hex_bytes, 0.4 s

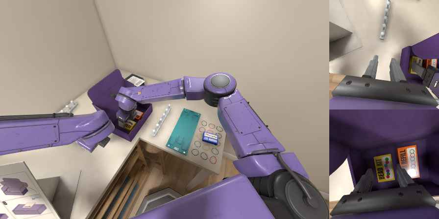R -207 535 373, -28 95 14, 44 0 90, 64. L -277 452 212, -45 87 21, 42 0 91, 35. Base. Head -18 50. Camera 592, 0 77 64, 100 0 0

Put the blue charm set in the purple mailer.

53C8AA5167FD7F07CD523800800800800800800A17800800800800800
